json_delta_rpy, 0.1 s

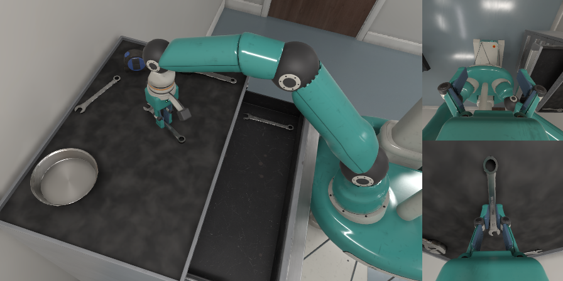R 51 -721 975, 0 -1 -100, 86 -51 0, 13. L 436 -47 1208, 0 0 -100, 0 -100 0, 96. Camera 540 -495 1687, -55 -10 -83, -28 96 8

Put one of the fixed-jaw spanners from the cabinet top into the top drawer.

{"right": {"position": {"x": -0.5, "y": -0.4, "z": 3.2}, "grip": 0.00}}
